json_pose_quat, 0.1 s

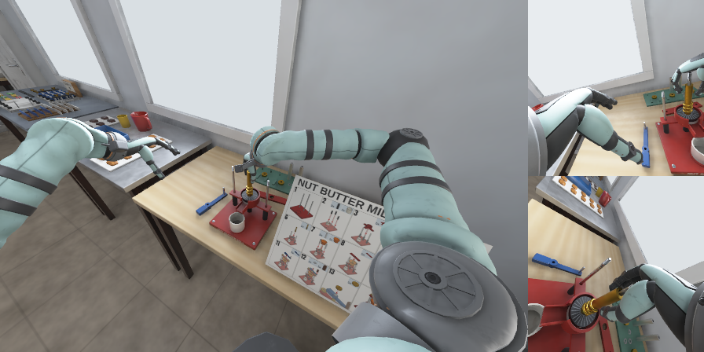R 514 -284 1034, 5 -1 -100, 98 -21 5, 30, tips 13 18 105, 20 61 106, 6 60 105. L 602 -67 1108, -17 -48 -86, -79 59 -17, 81, tips 13 9 103, 20 -87 105, 5 -88 106. Base. Head -34 34. Camera 118 -51 1411, 63 -46 -63, -55 -83 5
{"right": {"position": [0.514, -0.284, 1.034], "rotation": [0.020, 0.778, 0.627, 0.015], "gripper": 0.030, "thumb": [0.013, 0.018, 0.105], "index": [0.020, 0.061, 0.106], "middle": [0.006, 0.060, 0.105]}, "left": {"position": [0.602, -0.067, 1.108], "rotation": [0.187, 0.413, -0.872, 0.187], "gripper": 0.081, "thumb": [0.013, 0.009, 0.103], "index": [0.020, -0.087, 0.105], "middle": [0.005, -0.088, 0.106]}, "base": [0.000, 0.000, 0.000], "head": [-0.590, 0.602]}

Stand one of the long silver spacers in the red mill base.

{"right": {"position": [0.515, -0.283, 1.044], "thumb": [0.012, 0.018, 0.105], "middle": [0.006, 0.060, 0.106]}, "left": {"thumb": [0.012, 0.010, 0.103], "index": [0.020, -0.089, 0.105], "middle": [0.005, -0.089, 0.105]}}
